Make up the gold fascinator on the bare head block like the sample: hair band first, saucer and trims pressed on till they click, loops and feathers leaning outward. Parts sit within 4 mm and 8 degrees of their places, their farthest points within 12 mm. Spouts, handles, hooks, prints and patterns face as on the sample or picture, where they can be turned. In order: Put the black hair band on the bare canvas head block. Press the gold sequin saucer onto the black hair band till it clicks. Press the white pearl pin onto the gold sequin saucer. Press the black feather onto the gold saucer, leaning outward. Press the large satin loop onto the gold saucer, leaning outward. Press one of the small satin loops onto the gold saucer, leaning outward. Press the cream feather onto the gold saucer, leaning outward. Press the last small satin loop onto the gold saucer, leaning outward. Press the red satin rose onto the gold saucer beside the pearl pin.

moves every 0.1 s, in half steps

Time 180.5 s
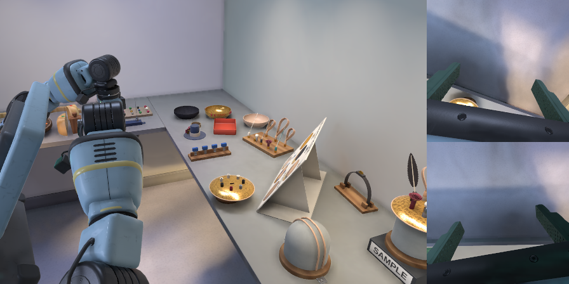C526 R451614389500600501446499584110e465596322 L421614486499600500446500584110e353595493

hold
R500496500 L500496500
R498484498e495482497 L498484500e498486498
R498470498e491466495 L498470498e497470496
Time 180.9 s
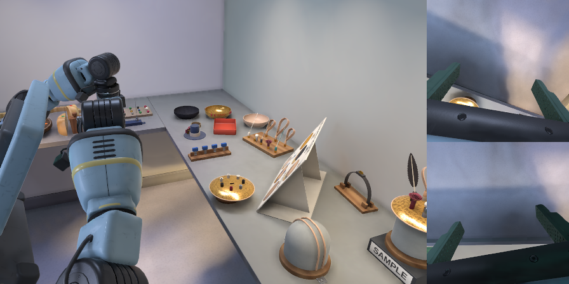C526 R451613389499600501446499584110e464595322 L421613486499600500446500584110e352593493

R498458498e491458495 L498458498e497458492
R500452500e490456500 L500450498e500454490
R500446500e488452500 L500444500e502452488
R500452500500500498500e490454500 L500450500502500500500e500454490
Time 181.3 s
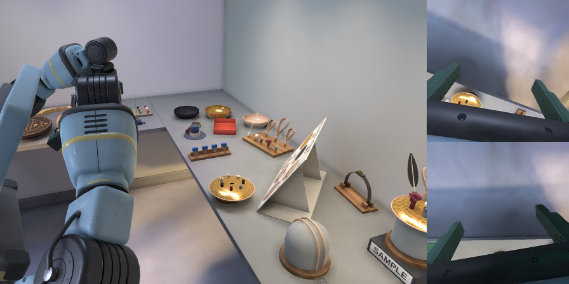C526 R451600388500600501446499584110e462585322 L420600486500600500446500584110e352583491

R500454500e492458499 L500456500e499458492
R500456502e492458499 L500458500e499458492
R500458500e493458497 L500458500e499458494
R500458500e493458497 L500456500e499458494
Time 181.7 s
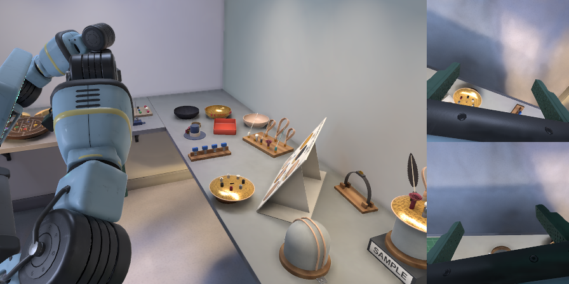C526 R450591388500600501446500584110e460575322 L420591486500600501446499584110e352574489

R500456500e493456497 L500456500e499456494
R500456500e493456497 L500456500e499456494
R500456500e493456497 L500456502e499456494
R500460502e495458497 L502462502e499458494
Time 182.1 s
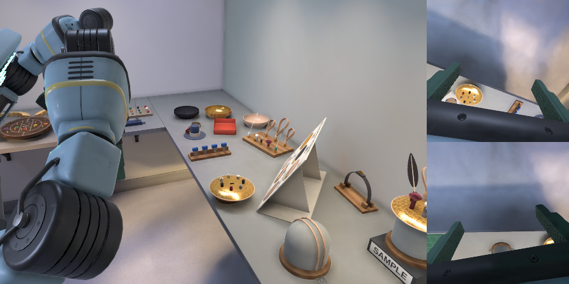C526 R450581388500600501446500584110e459566321 L420581486500600501446499584110e352564487

R502472502e497462494 L502472502498500500500e498462498
R504486501500500502500e499478496 L502486502e498476500
R504498501 L502500502
hold
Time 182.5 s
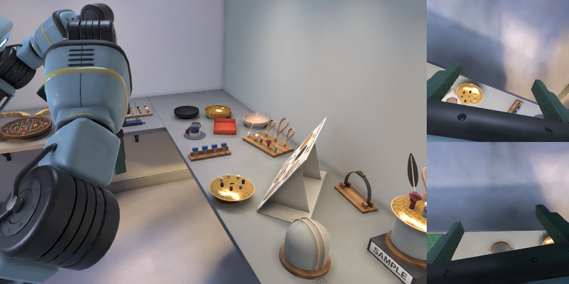C526 R451579389499600501446499584110e459561321 L421579486499600500446500584110e352559487

hold
L500494498
hold
hold
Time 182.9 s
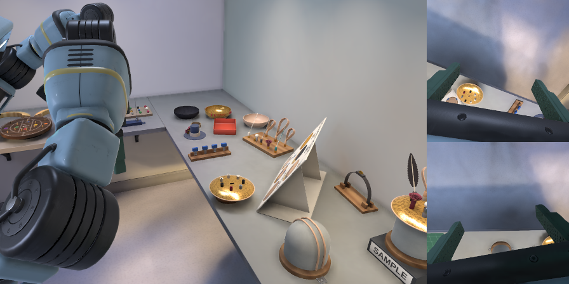C526 R451579389499600501446499584110e459561321 L421579486500600500446500584110e352559487

R498498502
R497500505502500502500
R495502507505500503500
R493502509507500505500
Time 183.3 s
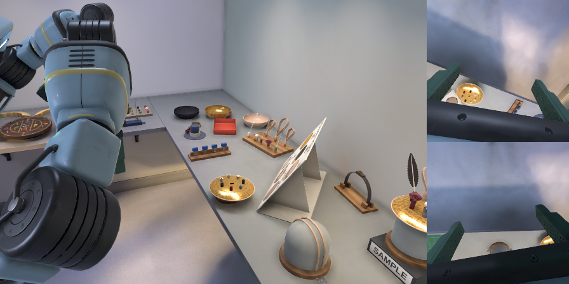C526 R450579390498600503446496584110e459561321 L421579486500600500446500584110e352559487

R492502513509502507500e501500494
R488504516511502508500e501498492
R485504519512502510500e501500492
R483504523514502512500e503506491
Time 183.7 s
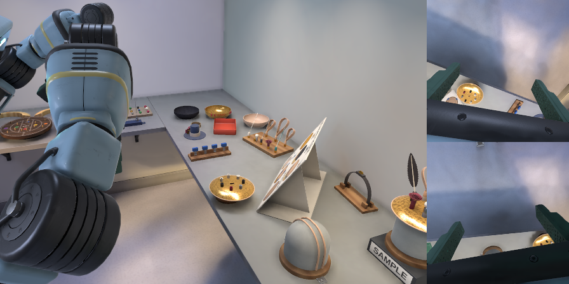C526 R448580394491599511448486584110e459561319 L421579486500600500446500584110e352559487

R482502525516502514500e502506489
R480500527519502515500e502506488
R478498530521504517500e504506487
R477496532521506519500e504508487
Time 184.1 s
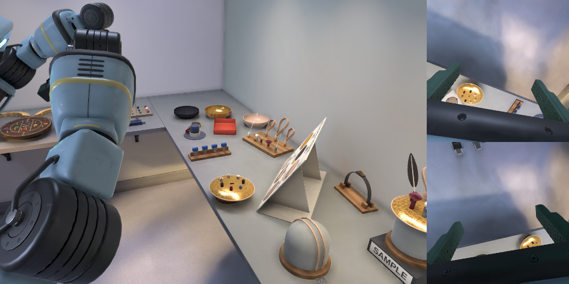C526 R443580400481595526453468582110e460563317 L421579486500600500446500584110e352559487

R475492534524506521500e504508485
R473488535526506524500e506510485
R473482537526508526500e505508483
R475480536527510528500e505510483
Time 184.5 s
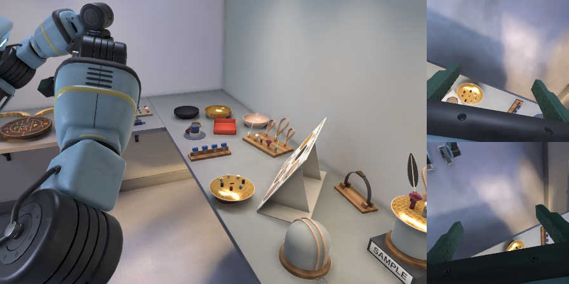C526 R438577408466583544465446576110e461564314 L421579486500600500446500584110e352559487

R476476538527510530500e505512483
R478468538529512532500e505512483
R482460537529514532500e503510481
R487456534530516534500e503512479
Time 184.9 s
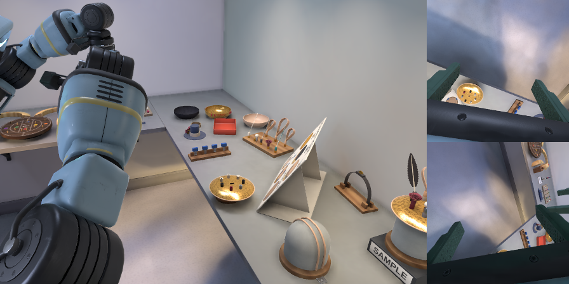C526 R433570416454562564487425564110e462566311 L421579486500600500446500584110e352559487

R493452532530518538500e505514479
R501448530531520540500e504514477
R508444527529522540500e505514479 L500500500
R518442523529524542500e505516479
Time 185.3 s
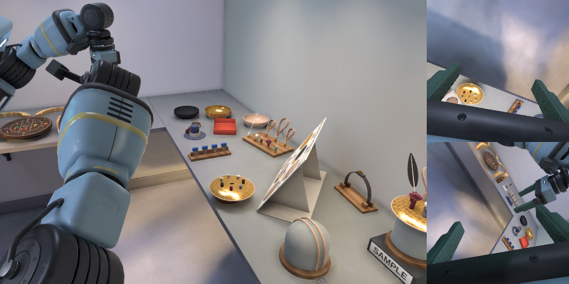C526 R434558422452532582520413546110e463569306 L421579486500600500446500584110e352559487

R530440522529524544500e502514477
R541444516529526544500e502516477
R550442510528530546500e502516475
R561446504528532548500e502518475
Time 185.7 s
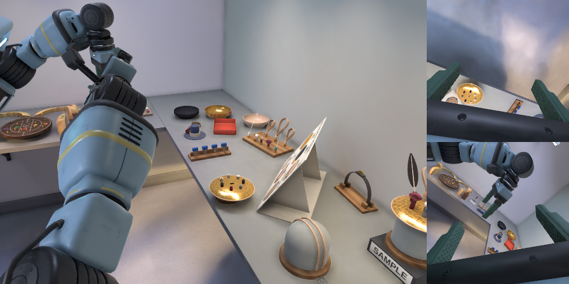C526 R444545425465499594556419520110e463572301 L421579486500600500446500584110e352559487

R572452496528532548500e500516476
R584462491526534547500
R591468483524536547500
R597480476524536549500
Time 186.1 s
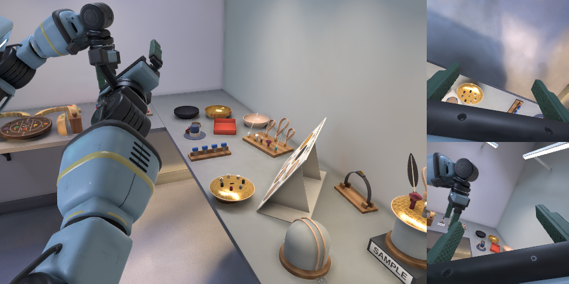C526 R462538422495473596582444489110e463576296 L421579486500600500446500584110e352559487

R602490467522538549500
R607502459520540549500
R606514451520542547500e498518478
R607528444518544548500
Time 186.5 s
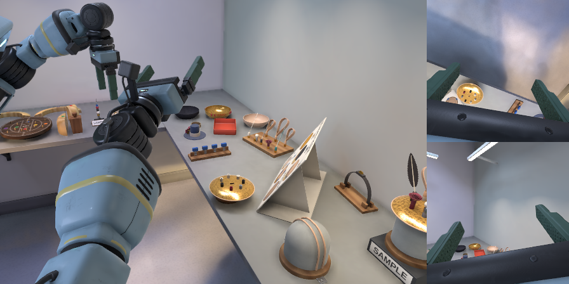C526 R485539413534464587588480457110e463579291 L421579486500600500446500584110e352559487

R610544438516544550500
R613558431515544554500
R619578424516546564500
R624600415518548576500
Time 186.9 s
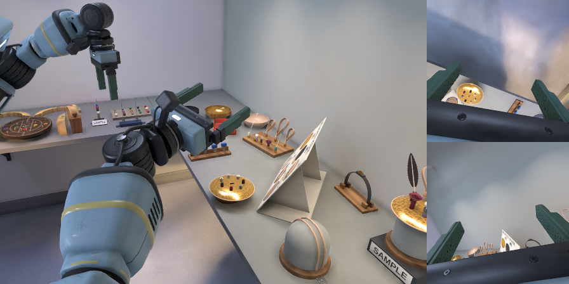C526 R510554397573479565568523431110e463584287 L421579486500600500446500584110e352559487

R620620416522546584500e501512492
R605626420523544583500e502506500
R584624428525542579500e505508503
R562622433524542575500e505506505
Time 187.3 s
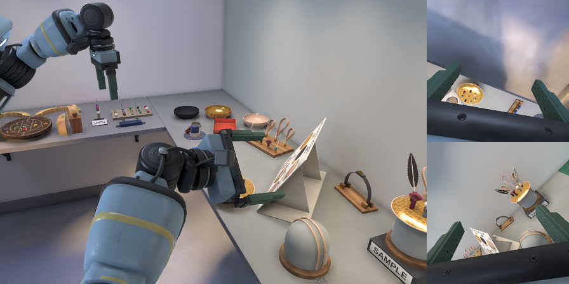C526 R531581380590521538516564425110e463586286 L421579486500600500446500584110e352559487

R542618436524542571500e505506507
R527614439521542568500e505506507
R511608444520540564500e505506507
R500598447518540560500e505508505
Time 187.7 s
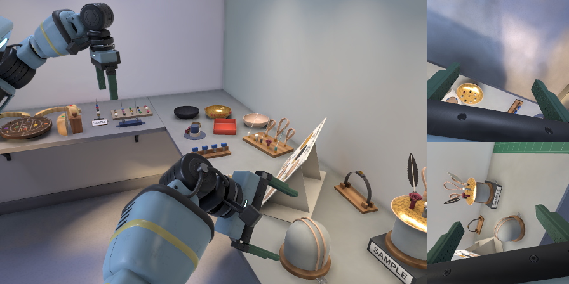C526 R536605368578560519461570440110e464588287 L421579486500600500446500584110e352559487

R490588451515540554500e505508505
R481580456514540552500e503502504
R476572461512538549500
R472562464509536545500
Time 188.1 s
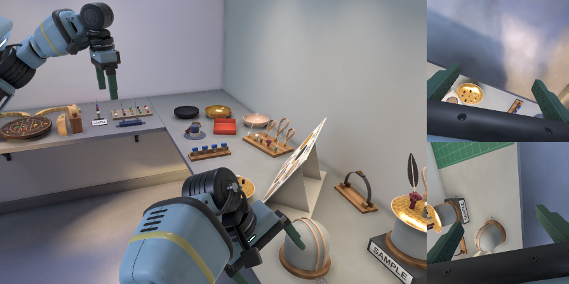C526 R531622358554584507423552464110e465589288 L421579486500600500446500584110e352559487

R469554469507532543500
R467546473506530539500e503500506
R468538477506528536500
R468530479503526532500
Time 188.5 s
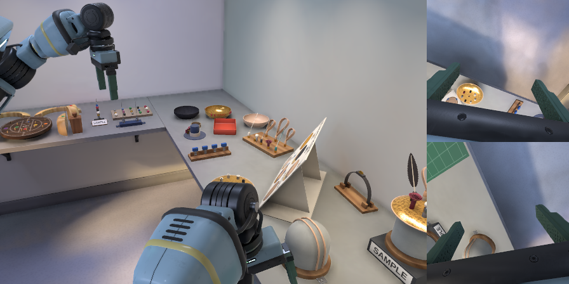C526 R524632353529596502405529486110e465590288 L421579486500600500446500584110e352559487

R471526480503524530500
R475520484502520526500
R477516485500518524500e500500502
R480512489499514520500e501496504
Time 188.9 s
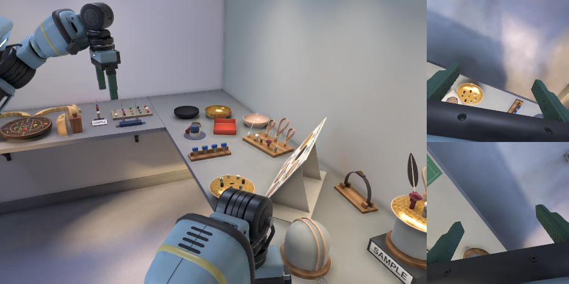C526 R519636349510600500400510501110e466592289 L421579486500600500446500584110e352559487

R482508491501512516500e500496502
R487506492500510512500
R489504494500508510500
R491504497
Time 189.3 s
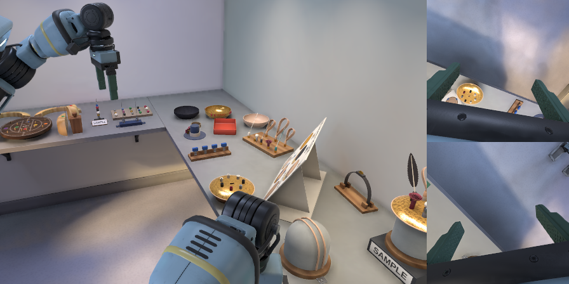C526 R516638348501600500400501508110e466591289 L421579486500600500446500584110e352559487

R498502498500502502500
hold
hold
hold
B502500501
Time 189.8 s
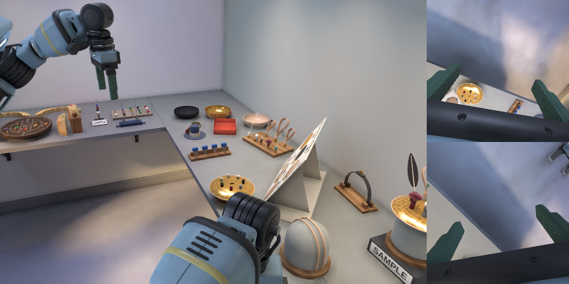C526 R516638347500600500400500508110e466591289 L421579486500600500446500584110e352559487

B508500503
B515500505
B523500507
B530499510
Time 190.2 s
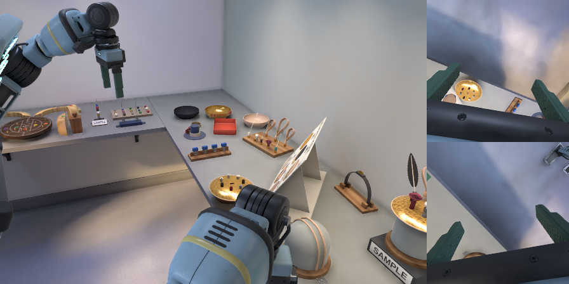C526 R522638354501600500400501506110e472591294 L425578491500600500444500583110e355559490

B537499512
B543499515
B549500516
B554500518
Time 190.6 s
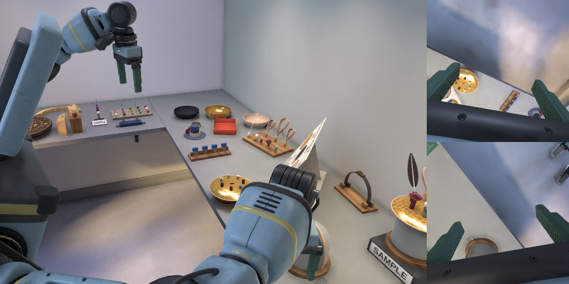C526 R539638373501600500400501502110e490591309 L435578505500600500441500580110e365559500

B559500520
B563500521
B566500522
B568500523
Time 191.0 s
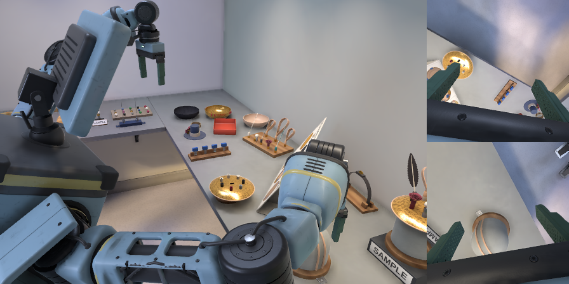C526 R562638401500600500400500495110e516591333 L450579526500600500436500576110e379559516

B570500524
B572500524
B572500524
B572500524
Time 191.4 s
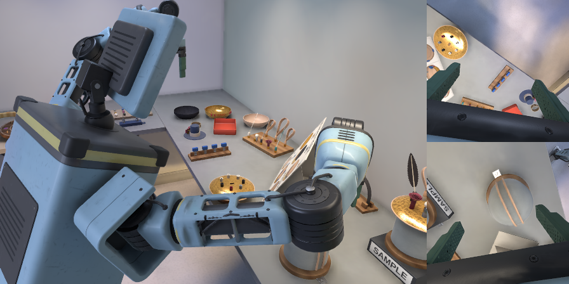C526 R584638434500600500401500488110e544591362 L464579551500600500430500572110e394559536

B571500524
B569500523
B566500522
B563499521
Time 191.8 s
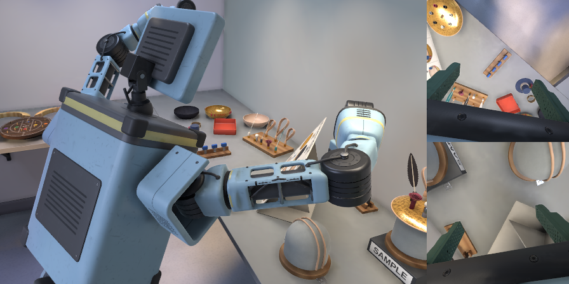C526 R604638467500600500402500481110e568591393 L475579575500600500425500567110e407559555

B559499520
B555500519
B550500517
B544500515
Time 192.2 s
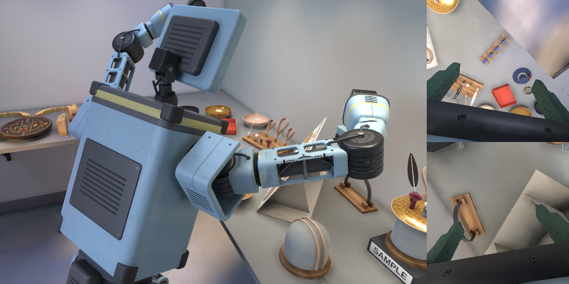C526 R618638494500600500403500476110e587591419 L483579595500600499422500562110e416559572

B537500512
B530499510
B524499508
B517500506
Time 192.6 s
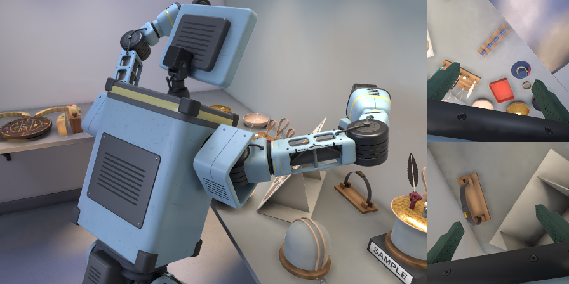C526 R624638508500600500404500473110e597591434 L487579605500600499420500560110e422559581

B510500503
hold
R497498496
hold
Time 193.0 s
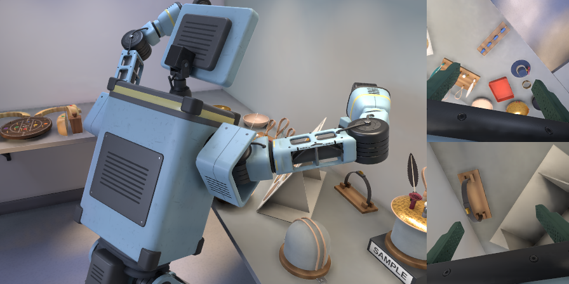C526 R625638509500600500404500473110e599591437 L487579606500600500420500560110e422559583

hold
hold
hold
hold
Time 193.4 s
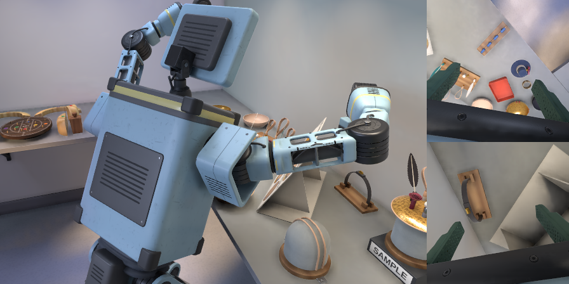C526 R625638510500600500404500473110e599591437 L487579606500600500420500560110e422559583

R500498500500500500460 L485504505
R505500503500500500460 L465510512
R511514508500500500460 L439518524
R520534513500500500460 L418526531
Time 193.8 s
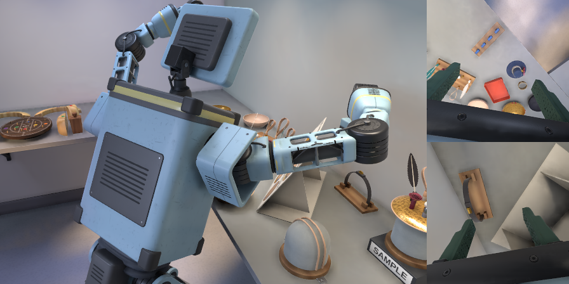C526 R627640511500600500404500473066e599592438 L478581610500600500420500560110e416561585

R531554519500500500460 L406530535e415528512
R545562525500500500467 L402530536e416528505
R553556528 L404530536e419530501
R557542527 L405530538e422530496
